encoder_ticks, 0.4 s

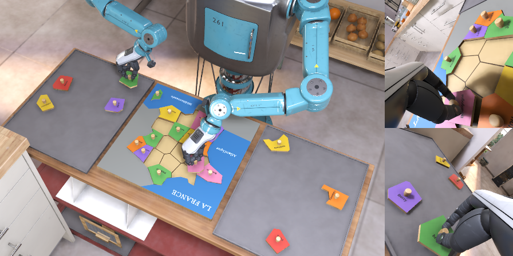R joints 79 55 -97 136 47 -115 150, 368 -294 66, 0 1 -100, 35 -94 -1, 2, tips 15 34 124, 16 57 125, 6 44 69. L joints 81 28 -92 93 41 -60 48, 573 80 45, 5 13 -99, -89 46 1, 3, tips 15 -34 125, 15 -60 126, 7 -44 75. Torso joints 263. Base. Camera 1258 395 1281, -52 -25 -81, -45 90 1
2950,2677,942,3599,2587,741,3760,2,15,34,124,16,57,125,6,44,69,2972,2366,1006,3110,2511,1368,2595,3,15,-34,125,15,-60,126,7,-44,75,263,0,0,2048

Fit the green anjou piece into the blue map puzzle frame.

2967,2675,929,3599,2598,744,3766,0,16,42,122,17,49,123,6,44,65,3003,2375,1025,3140,2547,1331,2583,0,15,-43,122,17,-52,123,7,-44,70,264,0,0,2048
